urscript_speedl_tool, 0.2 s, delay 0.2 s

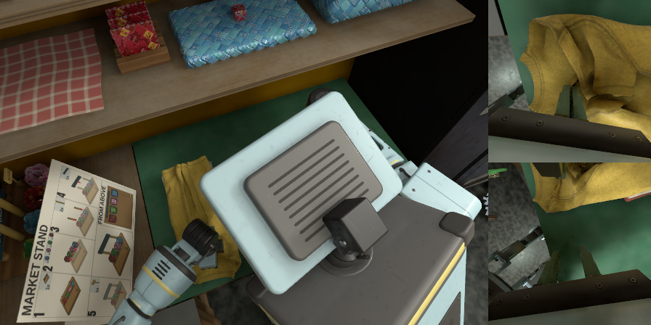R 21 862 287, -11 99 -3, -35 -1 94, 36. L -137 958 241, 2 100 2, -10 -2 99, 3. Base. Camera 980, -3 86 52, 100 4 0

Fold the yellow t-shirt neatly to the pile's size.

speedl(in_tool([0.093, -0.038, 0.095, 0.00, 0.67, 0.01]), a=5) # right
rq_move(190) # right
speedl(in_tool([0.003, 0.000, -0.001, 0.01, -0.26, -0.01]), a=5) # left
rq_move(245) # left
set_base([0.000, 0.000, 0.00])
